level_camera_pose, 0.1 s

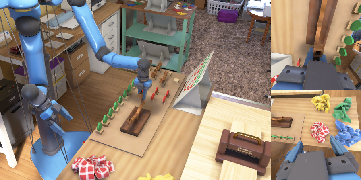R -302 936 1000, 62 78 -9, -14 0 -99, 94. L 71 1052 1389, 0 100 -1, -92 0 40, 19. Base. Camera 1204, 2 59 81, 100 -3 0
R424734500562578491486500401094 L518763597500600499408500540019 B500500500

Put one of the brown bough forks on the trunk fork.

R425734500 L518765597499600498408500540000
